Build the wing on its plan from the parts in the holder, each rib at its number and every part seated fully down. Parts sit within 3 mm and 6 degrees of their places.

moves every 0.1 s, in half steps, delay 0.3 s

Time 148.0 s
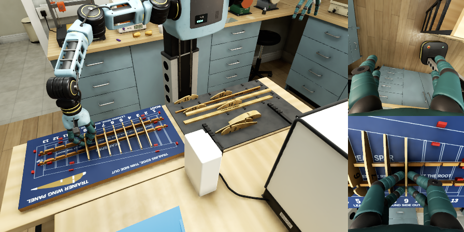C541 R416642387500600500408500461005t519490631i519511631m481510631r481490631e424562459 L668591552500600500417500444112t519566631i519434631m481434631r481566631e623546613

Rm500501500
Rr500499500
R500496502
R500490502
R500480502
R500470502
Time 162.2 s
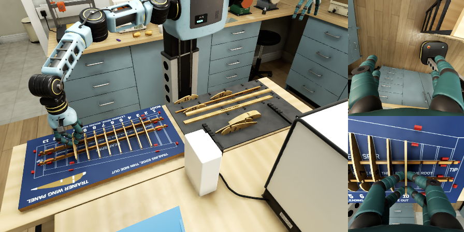C541 R407638384500600500408500461000t519493631i519507631m481507630r481493630e426564456 L667591552500600500417500444112t519566631i519434631m481434631r481566631e623546613

R500512502
R500512502
R500512502
hold
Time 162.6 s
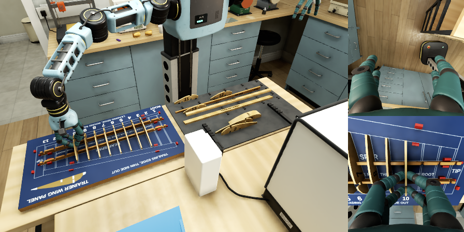C541 R407640384500600500408500461000t519493631i519507631m481507630r481493630e427565455 L667591552500600500417500444112t519566631i519434631m481434631r481566631e623546613

hold
hold
Rr500517492
hold
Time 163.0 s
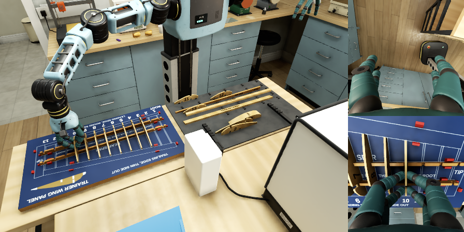C541 R407642384500600499408500461000t519493631i519507631m481507630r481493630e427565455 L668591552500600500417500444112t519566631i519434631m481434631r481566631e623546613

hold
R500500502
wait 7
Rt500508496i500486493m500488494r500512494
Rt500502499i500496498m500496498r500504498
Rt500499500i500501500m500501500r500499500
Rt500497500i500503500m500503500r500497500
Rt500496500i500504500m500504500r500496500
hold
Ri500503500
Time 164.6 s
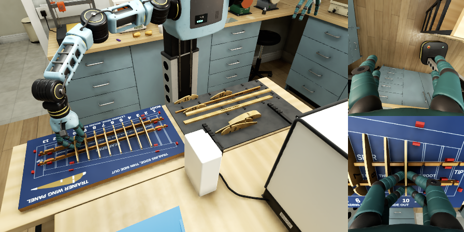C541 R407642384500600500408500461001t519492631i519508631m481508631r481491631e427565455 L668591552500600500417500444112t519566631i519434631m481434631r481566631e623546613

Rt500499500
Rt500499500m500501500r500499500
Rm500501500
R500496502
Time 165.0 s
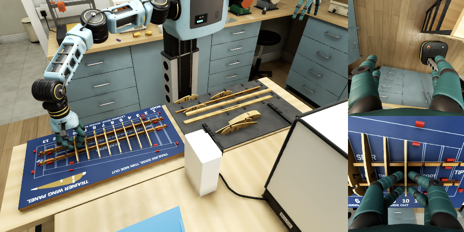C541 R407642384500600500408500461009t519487631i519513631m481512631r481488631e427565455 L667591552500600500417500444112t519566631i519434631m481434631r481566631e623546613

R500492502
R500486502
R500476502
R500468502
R500464502
R500466502
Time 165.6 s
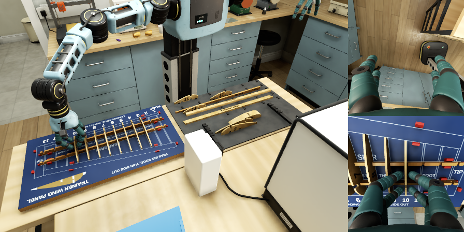C541 R407641384500600500408500461010t519487631i519513631m481513631r481487631e427565455 L667591552500600500417500444112t519566631i519434631m481434631r481566631e623546613

R500478502
hold
R500496502
hold
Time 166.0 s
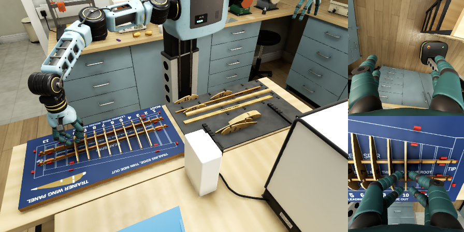C541 R407636384500600499408500461010t519487631i519513631m481513631r481487631e426563457 L667591552500600500417500444112t519566631i519434631m481434631r481566631e623546613

hold
B500499500
B498490500
B495476500
B493464500
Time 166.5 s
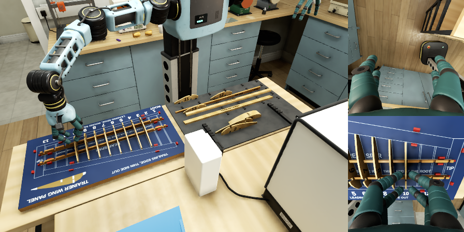C541 R407634384500600499408500461010t519487631i519513631m481513631r481487631e426563457 L667591552500600500417500444112t519566631i519434631m481434631r481566631e623546613

B493460500
R490506496500500498500 B494464499
R502498500 B496477499
hold
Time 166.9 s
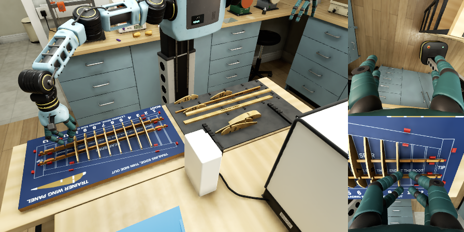C541 R400633381500600499408499461010t519487631i519513631m481513631r481487631e417563453 L661591549499600500417499444112t519566631i519434631m481434631r481566631e615546610

hold
hold
hold
hold
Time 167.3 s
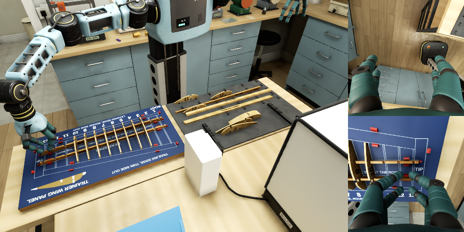C541 R388635376501600500408501461010t519487631i519513631m481513631r481487631e407563450 L648590543500600500417500444112t519566631i519434631m481434631r481566631e605546605

hold
hold
hold
hold
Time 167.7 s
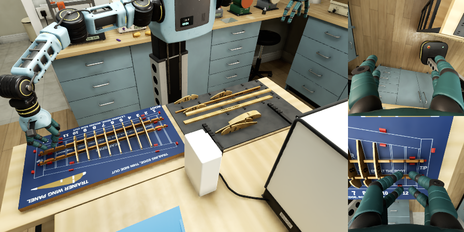C541 R389634376501600499408500461010t519487631i519513631m481513631r481487631e408563449 L650591544500600500417500444112t519566631i519434631m481434631r481566631e605546605

hold
hold
hold
R519498505500510500500t500499500m500501500r500499500
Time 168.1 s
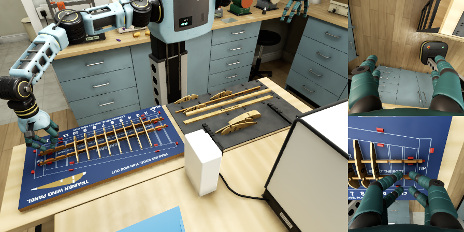C541 R389634376501600499408500461010t519487631i519513631m481513631r481487631e408563449 L650591544500600500417500444112t519566631i519434631m481434631r481566631e605546605

R543496509500520500500
R571494514500530500500
R594496520500534500500
R609498525500538500500
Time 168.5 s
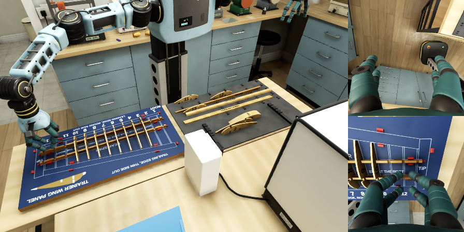C541 R390634376501600499407500462010t519487631i519513631m481513631r481487631e407563450 L650591544500600500417500444112t519566631i519434631m481434631r481566631e605546605

R621498531500540498500
R624500535500540498500
R625498541500540498500
R622498545500540498500
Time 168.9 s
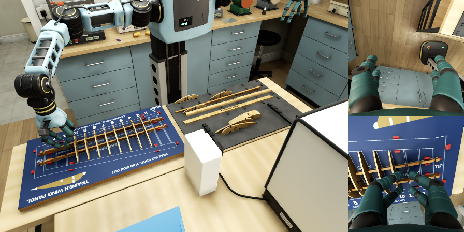C541 R404634379500600499402499480011t519486631i519513631m481514631r481486631e405560454 L650591544500600500417500444112t519566631i519434631m481434631r481566631e605546605

R622498549500540498500
R619500553500540498500
R618500556502540498500
R616500560502540498500
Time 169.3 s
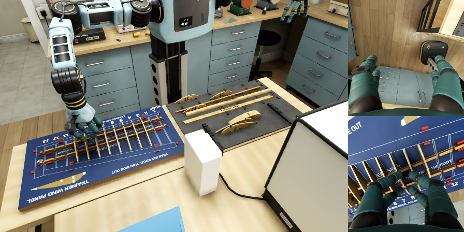C541 R425634385499600499400499504011t519486631i519513631m481514631r481486631e404558456 L650591544500600500417500444112t519566631i519434631m481434631r481566631e605546605

R615498562502540498500
R612500568500540498500
R612500572500540498500
R607500577500540498500
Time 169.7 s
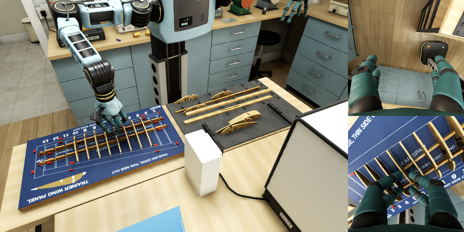C541 R446634394499600499404499527011t519486631i519513631m481514631r481486631e404558455 L650591544500600500417500444112t519566631i519434631m481434631r481566631e605546605

R606498579502540498500
R604498582502540498500
R603500586502540498500
R600500592500540498500
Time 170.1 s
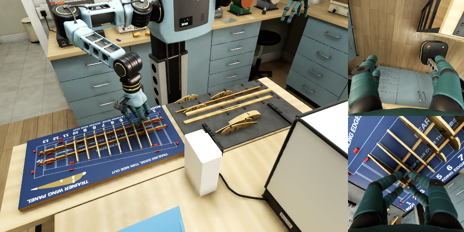C541 R467634408499600499414500552011t519486631i519513631m481514631r481486631e407561450 L650591544500600500417500444112t519566631i519434631m481434631r481566631e605546605

R599500596500540498500e549542448
R597500600500540498500e562542444
R594498601500540500500e573546439
R587498600502540500500
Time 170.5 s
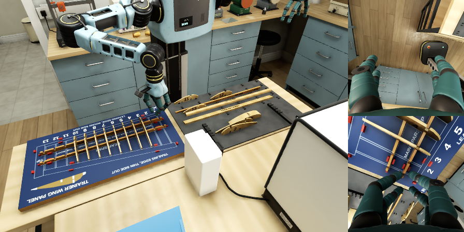C541 R485634423499600499429500570011t519486631i519513631m481514631r481486631e414568442 L650591544500600500417500444112t519566631i519434631m481434631r481566631e605546605

R577498594502540498500
R565500584502534498500
R554502574500526498500
R543510560500516498500
